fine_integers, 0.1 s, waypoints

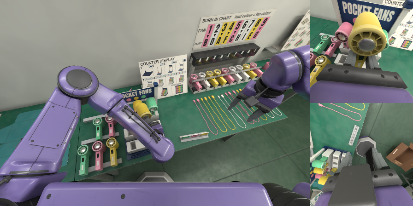R 358 -331 373, 0 0 -100, -71 -71 0, 64. L 399 53 226, 81 38 -45, 39 -92 -8, 30. Base. Head 0 54. Camera 123 -1 760, 58 0 -81, 0 -100 0
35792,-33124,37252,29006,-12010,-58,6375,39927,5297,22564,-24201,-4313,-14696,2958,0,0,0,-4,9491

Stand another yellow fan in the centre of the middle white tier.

35777,-33025,37273,29019,-12018,-10,6375,40674,6838,16987,-24209,-3346,-17063,0,2,-2,14,63,9401
